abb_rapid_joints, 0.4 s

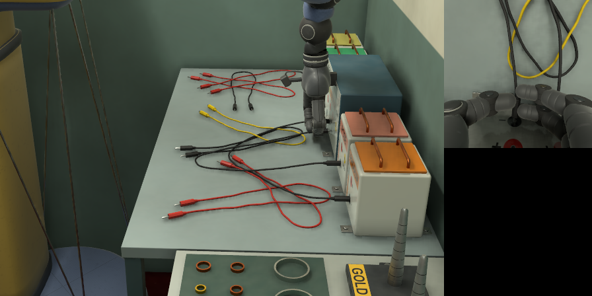R joints 81 37 -109 93 -64 -12 54, 773 -219 30, 7 0 -100, -2 100 0, 0, tips 0 -14 159, 15 6 161, -15 10 161. Torso joints 889. Base. Camera 605 -1704 682, -4 90 -43, 100 5 0
MoveAbsJ [80.7,36.8,-108.7,93.3,-63.8,-12.4,54.4], vmax, fine, tool0;
g_MoveTo 0.0;
Set_thumb [0.0,-14.4,158.8];
Set_index [15.2,6.0,160.8];
Set_middle [-15.2,10.3,160.6];
Set_torso [889.1];
Set_base [0.0,0.0,0.0];

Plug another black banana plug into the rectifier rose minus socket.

MoveAbsJ [80.8,36.1,-108.4,91.4,-64.0,-11.5,53.5], vmax, fine, tool0;
Set_thumb [0.0,8.7,142.8];
Set_index [15.2,-14.0,147.8];
Set_middle [-15.2,-9.7,148.6];
